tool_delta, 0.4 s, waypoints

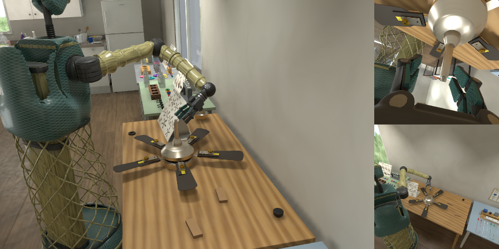R -56 677 1734, -70 57 -42, 51 0 -86, 72. Base. Camera 1708, -2 39 92, 100 4 0

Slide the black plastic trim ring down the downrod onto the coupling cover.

R488400523542502531500 B500500500
